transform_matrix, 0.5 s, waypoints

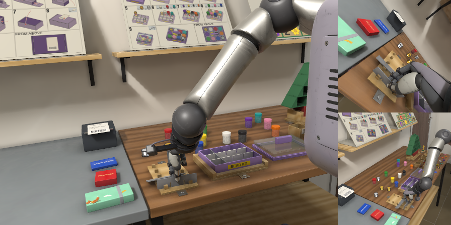R 440 132 33, 0 0 -100, 100 -9 0, 0, tips 13 33 104, 20 45 105, 6 45 106, -9 34 51. Base. Camera -138 321 367, 92 -29 -26, -32 -95 -7
matrix: 0.091 0.996 0.002 0.440 0.996 -0.091 -0.002 0.132 -0.002 0.002 -1.000 0.033; gripper: 0.000; thumb: 0.013 0.033 0.104; index: 0.020 0.045 0.105; middle: 0.006 0.045 0.106; ring: -0.009 0.034 0.051
base: 0.000 0.000 0.000

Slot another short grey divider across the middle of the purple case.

matrix: 0.148 0.989 0.000 0.441 0.989 -0.148 -0.002 0.129 -0.002 0.000 -1.000 0.068; thumb: 0.013 0.035 0.103; index: 0.019 0.043 0.106; middle: 0.005 0.042 0.105; ring: -0.009 0.035 0.051
